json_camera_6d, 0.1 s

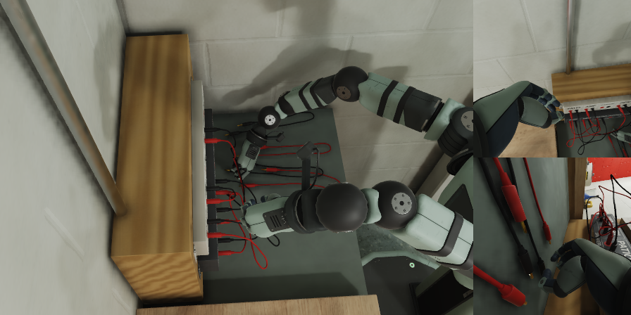R -3 39 1531, -56 40 72, -11 83 -55, 10, tips 14 24 90, 15 56 91, 5 37 62, -9 34 55. L 38 78 850, -7 -13 99, 90 -44 1, 9, tips 13 -29 105, 18 -50 105, 3 -50 105, -10 -51 102. Base. Camera 1363, -1 -50 -87
{"right": {"position": [-0.003, 0.039, 1.531], "rotation": [0.818, 0.388, 0.424, -0.111, 0.830, -0.547], "gripper": 0.010, "thumb": [0.014, 0.024, 0.090], "index": [0.015, 0.056, 0.091], "middle": [0.005, 0.037, 0.062], "ring": [-0.009, 0.034, 0.055]}, "left": {"position": [0.038, 0.078, 0.850], "rotation": [-0.435, -0.888, -0.148, 0.897, -0.441, 0.011], "gripper": 0.009, "thumb": [0.013, -0.029, 0.105], "index": [0.018, -0.050, 0.105], "middle": [0.003, -0.050, 0.105], "ring": [-0.010, -0.051, 0.102]}, "base": [0.000, 0.000, 0.000]}

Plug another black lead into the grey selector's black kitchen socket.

{"right": {"position": [-0.003, 0.041, 1.535], "rotation": [0.821, 0.376, 0.430, -0.093, 0.831, -0.548], "gripper": 0.010, "thumb": [0.014, 0.024, 0.090], "index": [0.015, 0.056, 0.091], "middle": [0.005, 0.037, 0.061], "ring": [-0.009, 0.034, 0.055]}, "left": {"position": [0.038, 0.078, 0.850], "rotation": [-0.435, -0.888, -0.148, 0.897, -0.441, 0.010], "gripper": 0.009, "thumb": [0.013, -0.028, 0.105], "index": [0.018, -0.051, 0.106], "middle": [0.004, -0.050, 0.105], "ring": [-0.010, -0.051, 0.102]}, "base": [0.000, 0.000, 0.000]}
